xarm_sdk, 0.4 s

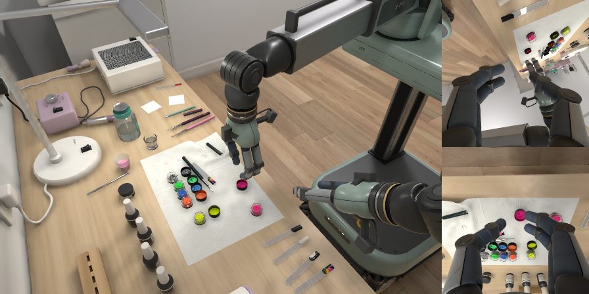R 711 -14 60, 1 0 -100, -4 100 0, 29, tips 0 -24 145, 12 22 147, -12 22 147. L 656 157 115, 8 -78 -62, 91 -19 37, 40, tips 0 32 145, 12 -25 146, -12 -25 146. Camera 969 418 602, -31 -65 -69, -88 48 -6
right.set_servo_cartesian([710.6, -14.4, 59.9, -180.0, 0.7, -178.0])
right.set_gripper_position(194)
right.move_thumb(0.0, -23.7, 145.4)
right.move_index(11.5, 22.1, 146.8)
right.move_middle(-11.5, 22.1, 146.8)
left.set_servo_cartesian([655.7, 156.9, 114.6, 149.3, 44.0, 55.6])
left.set_gripper_position(267)
left.move_thumb(0.0, 31.6, 145.3)
left.move_index(11.5, -25.0, 146.0)
left.move_middle(-11.5, -25.0, 146.0)

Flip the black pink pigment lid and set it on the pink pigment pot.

right.set_servo_cartesian([712.1, -3.2, 49.4, -179.7, 0.0, -177.0])
right.set_gripper_position(197)
right.move_thumb(0.0, -24.0, 145.5)
right.move_index(11.5, 22.5, 146.9)
right.move_middle(-11.5, 22.5, 146.9)
left.set_servo_cartesian([624.5, 192.4, 134.9, 127.8, 77.9, 39.7])
left.set_gripper_position(225)
left.move_thumb(0.0, 26.6, 145.6)
left.move_index(11.5, -25.3, 146.3)
left.move_middle(-11.5, -25.3, 146.3)
